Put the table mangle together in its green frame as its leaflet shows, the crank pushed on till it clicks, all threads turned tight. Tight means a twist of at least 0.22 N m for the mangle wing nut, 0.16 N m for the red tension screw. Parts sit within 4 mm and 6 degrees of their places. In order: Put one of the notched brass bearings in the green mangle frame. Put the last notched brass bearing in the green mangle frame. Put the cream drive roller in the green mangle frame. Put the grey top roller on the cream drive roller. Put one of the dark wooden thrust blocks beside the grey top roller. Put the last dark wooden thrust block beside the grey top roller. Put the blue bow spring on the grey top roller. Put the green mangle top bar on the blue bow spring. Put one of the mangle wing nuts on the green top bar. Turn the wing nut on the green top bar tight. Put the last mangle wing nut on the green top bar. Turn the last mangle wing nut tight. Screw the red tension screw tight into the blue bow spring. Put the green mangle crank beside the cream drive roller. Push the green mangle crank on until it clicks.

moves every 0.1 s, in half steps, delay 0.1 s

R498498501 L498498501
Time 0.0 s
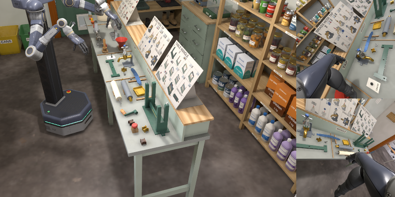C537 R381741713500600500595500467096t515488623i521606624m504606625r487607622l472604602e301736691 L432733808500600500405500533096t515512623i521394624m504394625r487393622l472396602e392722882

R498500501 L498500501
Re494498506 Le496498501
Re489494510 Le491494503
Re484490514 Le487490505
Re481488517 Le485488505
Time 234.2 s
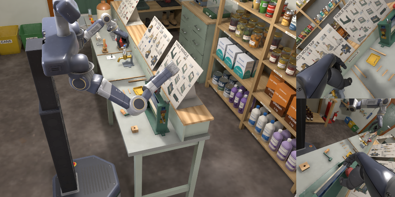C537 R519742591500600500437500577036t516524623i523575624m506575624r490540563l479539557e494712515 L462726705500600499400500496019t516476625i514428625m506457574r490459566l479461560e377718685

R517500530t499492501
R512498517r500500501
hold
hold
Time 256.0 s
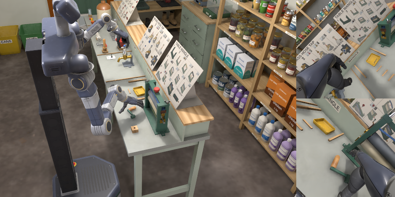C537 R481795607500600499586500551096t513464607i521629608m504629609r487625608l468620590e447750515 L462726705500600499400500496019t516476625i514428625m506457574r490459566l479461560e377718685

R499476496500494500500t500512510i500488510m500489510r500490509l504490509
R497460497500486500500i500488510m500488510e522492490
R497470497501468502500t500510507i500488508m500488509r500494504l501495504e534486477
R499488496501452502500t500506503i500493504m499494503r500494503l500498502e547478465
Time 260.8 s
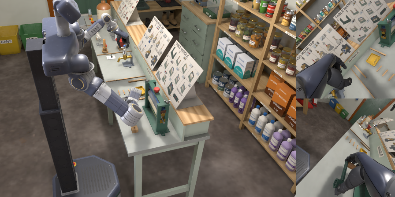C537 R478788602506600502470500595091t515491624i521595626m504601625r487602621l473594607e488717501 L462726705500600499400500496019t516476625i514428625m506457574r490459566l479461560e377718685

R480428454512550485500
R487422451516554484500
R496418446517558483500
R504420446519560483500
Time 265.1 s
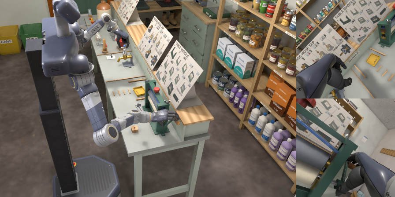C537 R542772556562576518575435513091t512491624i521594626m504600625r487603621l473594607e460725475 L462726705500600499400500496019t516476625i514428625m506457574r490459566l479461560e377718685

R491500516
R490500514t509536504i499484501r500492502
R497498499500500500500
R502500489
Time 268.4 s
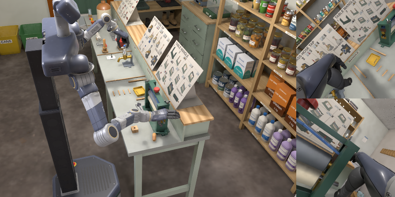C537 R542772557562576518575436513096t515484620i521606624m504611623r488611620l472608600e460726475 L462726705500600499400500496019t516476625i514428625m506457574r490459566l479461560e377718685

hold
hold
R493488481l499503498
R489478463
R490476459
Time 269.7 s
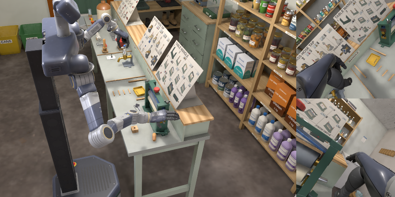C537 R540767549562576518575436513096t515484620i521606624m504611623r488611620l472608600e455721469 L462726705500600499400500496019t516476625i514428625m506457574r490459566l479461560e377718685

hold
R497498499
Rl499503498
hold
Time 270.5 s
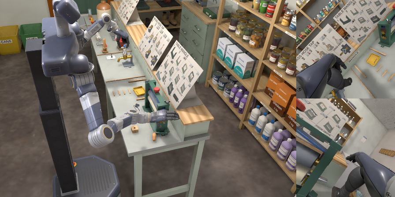C537 R540767549562576518575436513096t518485621i521607624m504611623r488611620l471609599e455721469 L462726705500600499400500496019t516476625i514428625m506457574r490459566l479461560e377718685

Rt555582472i505532476m501532488r497518491l495506495
Rt519592455i504525478m501530485r496525484l491512489
Rt485572459i502512487m501519487l491511488
Ri501505494m500510490r498512490
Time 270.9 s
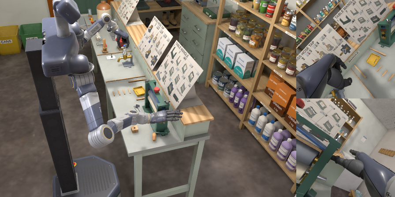C537 R540768547562577517575436513061t581568595i526641601m504646609r484635607l465615594e455721469 L463726705500600500400500496019t516476625i514428625m506457574r490459566l479461560e377718685

Rt486516491i499498502m500504496
Rt496494506i494479517m499481513r500494505l498502497
Rt494479514i491448527m499432521r502454519l501481512
R498498494502500499500t483466512i492422520m501400490r505411500l509440510
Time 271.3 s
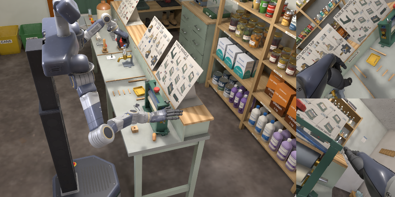C537 R540767549562576518575436513022t559597580i522628612m504640614r483637605l461619590e456721469 L462726705500600499400500496019t516476625i514428625m506457574r490459566l479461560e377718685

Rt470458501i497436507m502419459r507412462l515423482
Rt471464493i500463498m504460452r506448451l513444459
R498500501t480476493l509479461
Rt491490496i500495499r500498491
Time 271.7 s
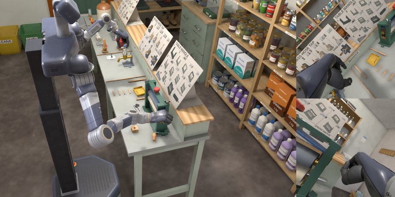C537 R540767549562576519575435513000t529552584i516555626m506545579r490541575l476539570e455721469 L462726705500600499400500496019t516476625i514428625m506457574r490459566l479461560e377718685

Rt496495498i500495499r500500494
R496490495503502508500t497497499m500500499l501500498
R493472492507506519500i501496499
R492454488511510530500e533442478
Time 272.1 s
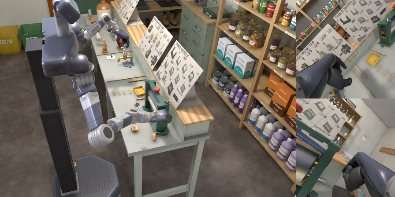C537 R540766548559578519578439511000t522545581i517550625m506544575r490540567l478539560e455720468 L462726705500600499400500496019t516476625i514428625m506457574r490459566l479461560e377718685

R489440487514512540500e548414475
R485436486517512547500
R482444485525510548500
R485462488536506542500
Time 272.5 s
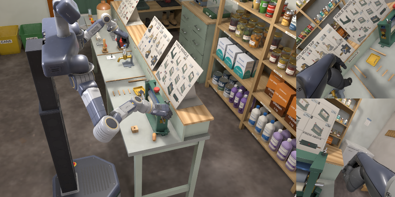C537 R537753546535590525594465498000t521544581i517548625m506544574r490540566l478539560e463703463 L462726705500600499400500496019t516476625i514428625m506457574r490459566l479461560e377719685

R490494491548502528500
R497526492555498512500
R502554495559492499500
R506568498559492488500
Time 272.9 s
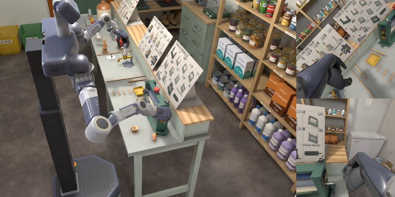C537 R535754546520580557598484489000t521544581i517548625m506544574r490540566l478539560e456699457 L462726705500600499400500496019t516476625i514428625m506457574r490459566l479461560e377719685

R505576502557492482500
R504576505553492482500
R502574506546494486500
R499566504535496490500
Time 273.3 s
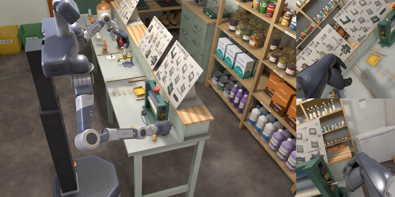C537 R537769547523547585596477487000t521544581i517548625m506544574r490540566l478539560e440724466 L462726705500600499400500496019t516476625i514428625m506457574r490459566l479461560e377718685

R499552503519498493500
R498534501
R497516499
hold
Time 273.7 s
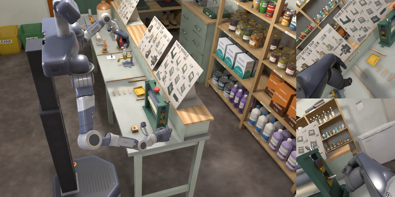C537 R537779548523535591596475485000t521544581i517548625m506544574r490540566l478539560e440733474 L462726705500600499400500496019t516476625i514428625m506457574r490459566l479461560e377718685

hold
hold
R501488502486500503500
R499478504471500508500
R500470506457500511500
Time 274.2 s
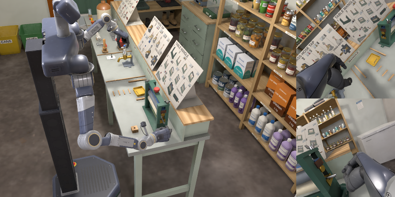C537 R537778548523539589596475486000t521544581i517548625m506544574r490540566l478539560e440732473 L462726705500600499400500496019t516476625i514428625m506457574r490459566l479461560e377718685

R501466508450502513500
R500468511443502513500
R500472513441504514500e589416477
R503476514441504514500e611408497
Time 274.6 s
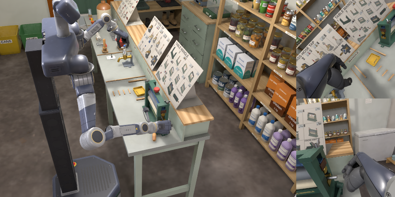C537 R537773550518571568598481494000t521544581i517548625m506544574r490540566l478539560e448720465 L462726705500600499400500496019t516476625i514428625m506457574r490459566l479461560e377718685

R503480514443504513500e620408522
R502484512449502512500e606422537
R501488510455502510500e587440544
R500492506467502507500e563458541
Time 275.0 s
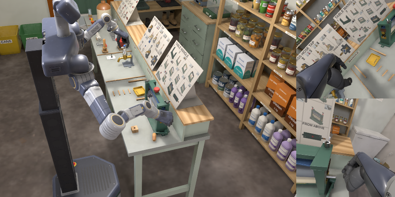C537 R538770551511594533599489498000t521544581i517548625m506544574r490540566l478539560e472701468 L463726705500600499400500496019t516476625i514428625m506457574r490459566l479461560e377718685

R499494503479502505500
R499496498488502502500
R497498499
hold
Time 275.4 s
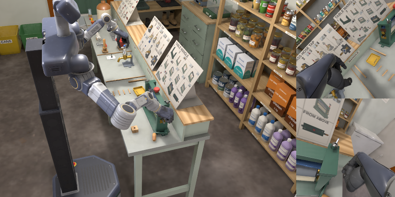C537 R538769552508599515600493498000t521544581i517548625m506544574r490540566l478539560e481694474 L462726705500600499400500496019t516476625i514428625m506457574r490459566l479461560e377718685

hold
hold
hold
B496498500
B485493499
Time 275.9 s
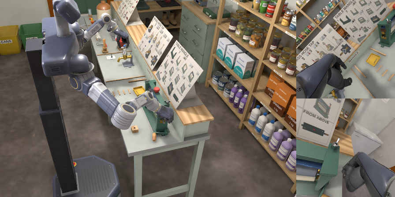C537 R538768552508599515600493498000t521544581i517548625m506544574r490540566l478539560e481694474 L462726705500600499400500496019t516476625i514428625m506457574r490459566l479461560e377718685

B471487499
B460483499
B455481499
B456481499
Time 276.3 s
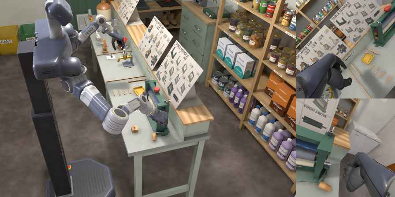C537 R526768542508599515600493497000t521544581i517548625m506544574r490540566l478539560e472694465 L451726695500600499400500496019t516476625i514428625m506457574r490459566l479461560e368718677

B465484499
B479491499
hold
hold
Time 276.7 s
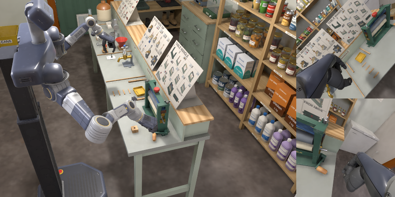C537 R514768531508598515600492497000t521544581i517548625m506544574r490540566l478539560e459695455 L440725684500600500400500496019t516476625i514428625m506457574r490459566l479461560e356718666

hold
hold
hold
hold
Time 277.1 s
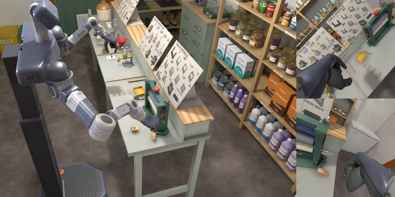C537 R517769533507599515600493497000t521544581i517548625m506544574r490540566l478539560e459695455 L442726687500600499400500496019t516476625i514428625m506457574r490459566l479461560e356718666

hold
hold
hold
hold
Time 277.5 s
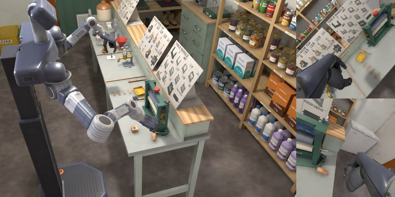C537 R516769532508599515600493497000t521544581i517548625m506544574r490540566l478539560e459694455 L441726686500600499400500496019t516476625i514428625m506457574r490459566l479461560e356718666

Ri500501500
Rt500500512i499513503m500500508
Rt497486535i500533505m499506528
Rt495459542i503547502m499533545
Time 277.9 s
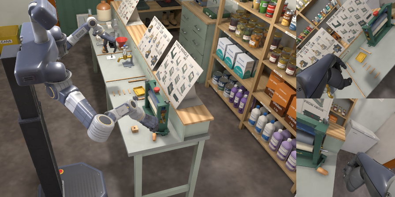C537 R516768532508599515600493497000t521544587i517553626m506543579r490540566l478539560e459694455 L441726686500600499400500496019t516476625i514428625m506457574r490459566l479461560e356718666

Rt495447529i504545498m500557541
Rt497460510i506530495m501554522l501500500
Rt499480499m501533504
Rt500492498m501513499
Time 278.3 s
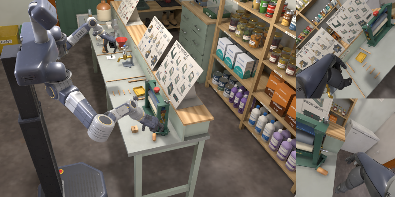C537 R516769532508599515600493497092t515493625i522600626m506599626r490540566l479539560e459694455 L441726686500600499400500496019t516476625i514428625m506457574r490459566l479461560e356718666

hold
Rt500501500i501502499m500499500
R502506512498500501500t500511501i501493500m500489500
R507518533494500502500t500512501i500491500m500488500
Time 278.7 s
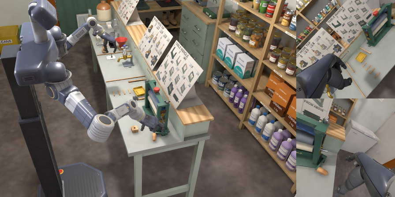C537 R516769532508599515600493497096t515490624i523601626m506605625r490540566l479539560e459694455 L441726686500600499400500496019t516476625i514428625m506457574r490459566l479461560e356718666

R510538554492500501500t500513500i500492499m500488500
R514556565492500501500t500511500i500492499m500488500e542536578
R512566559492500501500t500513500i500490500m500488500e535538581
R510566545494500500500t500514500i500488500m500488500e522538569
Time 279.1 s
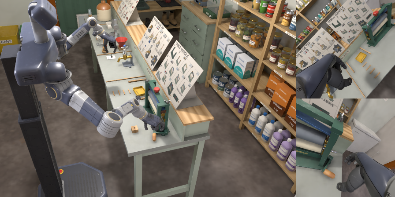C537 R519779545506599509600494498067t515506624i524589625m506588625r490540566l479539560e466700467 L441726686500600499400500496019t516476625i514428625m506457574r490459566l479461560e356718666

R504556530496500499500t500505500i500488500m500489500
R502540518498500501500t500503500i500495500m500495500
R501524508t500502500i500496500m500496500
hold
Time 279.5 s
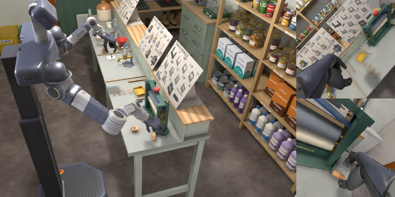C537 R520790551505600506600495498047t515515624i524577626m506577625r490540566l479539560e469707479 L441726686500600499400500496019t516476625i514428625m506457574r490459566l479461560e356718666

Ri500498500
Rt500511498i500493499m500494498r500500498l500501498
Rt500501500i500499500m501500500r499500500l500501500
R499510498498502501500i500501500m500501500
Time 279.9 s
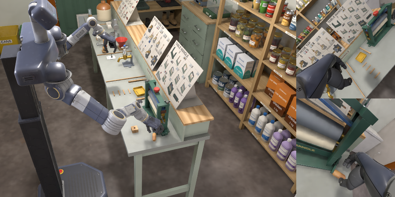C537 R520790551505600506600495498036t515522624i524572625m506573624r490540565l479539559e469708479 L441726686500600499400500496019t516476625i514428625m506457574r490459566l479461560e356718666

R501528497497502503500m500503501r500500501l500500501
R499538498498502505500
R499538498e500512519
R499532498
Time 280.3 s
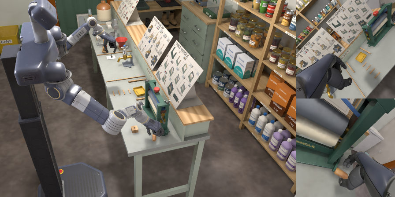C537 R520797551503600504600497496042t515518624i524575625m506575625r490540566l478540559e469711482 L441726686500600499400500496019t516476625i514428625m506457574r490459566l479461560e356718666

R499524498
R497516497
hold
hold
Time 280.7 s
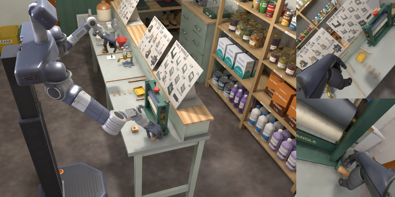C537 R520802551503600504600497496042t515518624i524575625m506575625r490540566l478540560e469713484 L441726686500600499400500496019t516476625i514428625m506457574r490459566l479461560e356718666

Rt500502500i500499500m500499500
Rt500506500i500495500m500495500
hold
Rt500505500i500495500m500495500
Rt500504500i500495500m500495500
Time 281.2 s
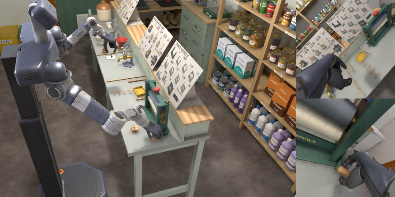C537 R520802551503600504600497496032t515523624i524570625m506571625r490540566l478540560e468713484 L441726686500600499400500496019t516476625i514428625m506457574r490459566l479461560e356718666

Rt500504500i500495500m500495500
Rt500504500i500495500m500495500
Rt500505500i500495500m500495500
Rt500505500i500495500m500495500
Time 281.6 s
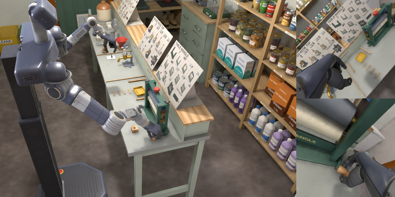C537 R520802551503600504600497496022t516528625i524565626m506565625r490540566l478540560e468713484 L441726686500600499400500496019t516476625i514428625m506457574r490459566l479461560e356718666

Rt500502499i500499499m500499499
Rt500510497i499496498m500496498r500500498l501500499
Rt501518494i499492497m500493496r500500497l501500497
Rt502522493i498490497m499490496
Rt502520493r500500497l501500497
